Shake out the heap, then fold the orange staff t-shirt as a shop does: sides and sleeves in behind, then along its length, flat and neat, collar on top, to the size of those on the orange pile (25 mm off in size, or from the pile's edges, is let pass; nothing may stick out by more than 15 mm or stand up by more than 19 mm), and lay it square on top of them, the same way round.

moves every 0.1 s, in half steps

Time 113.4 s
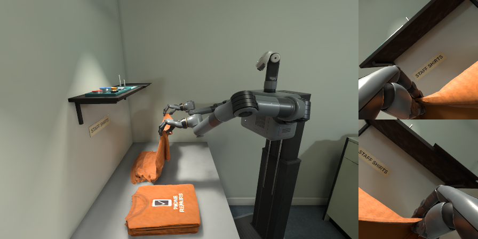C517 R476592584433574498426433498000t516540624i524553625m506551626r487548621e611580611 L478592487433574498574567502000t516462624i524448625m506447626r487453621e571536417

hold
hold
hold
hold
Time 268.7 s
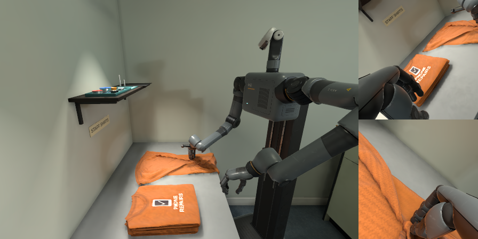C517 R527672548500600500497500600000t517537625i524552625m506548625r487548621e607598555 L563629405492600503593509465028t517476624i526431625m506431625r485431621e645524363

Rt501515495i499490497m500496498
Rt503525490i499484494m500493496
Rt504531486i498481491m500492495
hold
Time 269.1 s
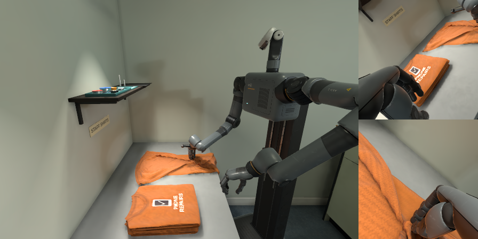C517 R527672548500600500497500600000t516541624i524551625m506546624r487548621e607598555 L563629405492600503593509465028t517476624i526431625m506431625r485431621e645524363

hold
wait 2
R500494500
R497486499
R495480496500502500500e496498505
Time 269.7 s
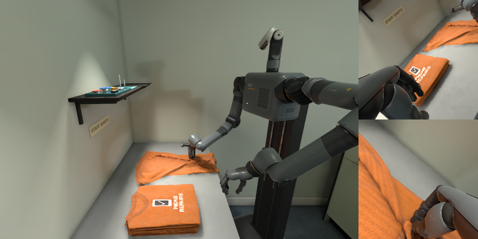C517 R526670548500600500497500600000t516542623i524551625m506546624r487548621e607598556 L563629405492600503593509465028t517476624i526431625m506431625r485431621e645524363

R493478492
R490482487500498500500
R487488485
R485490481500496500500
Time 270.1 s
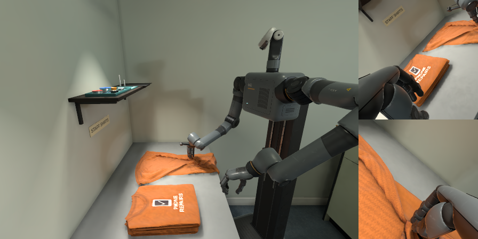C517 R524666545500600500496500600000t516542623i524551625m506546624r487548621e605598555 L563629405492600503593509465028t517476624i526431625m506431625r485431621e645524363

R484492479500496500500
R482498480500496500500
R484504484500496500500
R487510485500496500500
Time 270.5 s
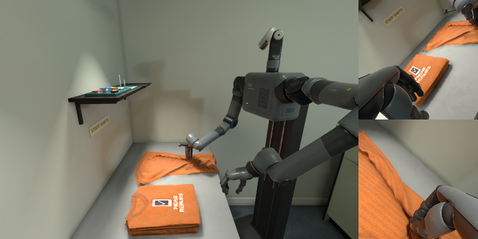C517 R520667541500600500493500600000t516542623i524551625m506546624r487548621e602598553 L563629405492600503593509465028t517476624i526431625m506431625r485431621e645524363

R490512487500496500500
R492512491
R493510492498498501500
R496506498
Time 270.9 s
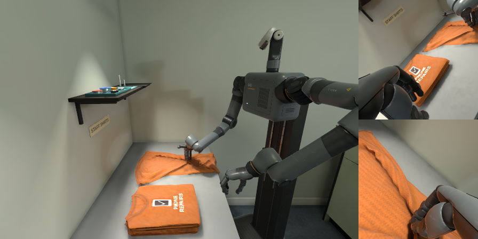C517 R519669539500600500491500600000t516542623i524551625m506546624r487548621e599598551 L563629405492600503593509465028t517476624i526431625m506431625r485431621e645524363

hold
R500500500
hold
R500500500
hold
R500504500
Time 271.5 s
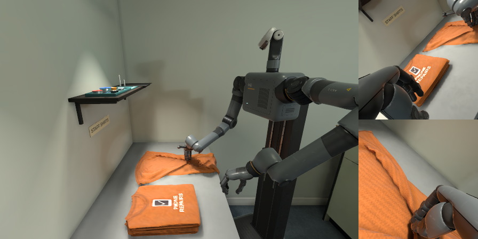C517 R518669539500600500491500600000t516542623i524551625m506546624r487548621e599598551 L563629405492600503593509465028t517476624i526431625m506431625r485431621e645524363

R499510498
R496512498
R495512496501498502500
R498510497
